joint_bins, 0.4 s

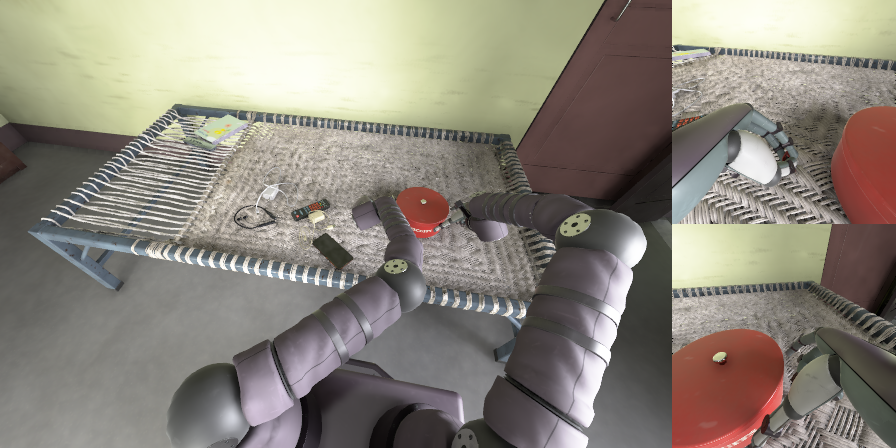R joints 17 55 8 79 30 -6 -13, 775 -269 499, 31 48 -82, 86 -52 2, 82, tips 15 -25 137, 15 109 141, 7 35 80, -9 32 70, -22 32 63. L joints -50 104 -76 67 103 19 17, 788 -18 465, 37 -44 -82, -79 -61 -2, 0, tips 17 -37 139, 24 -48 141, 6 -47 141, -9 -37 57, -23 -35 52. Torso joints 226. Camera 49 12 1266, 63 12 -77, 18 -98 0

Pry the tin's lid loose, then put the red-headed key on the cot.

126 127 126 128 129 129 129 181 128 128 128 128 128 128 128 128 128 128 128 128 128 128 128 130 124 136 127 124 122 124 113 127 151 128 128 107 127 127 106 127 128 131 135 129 131 134 129
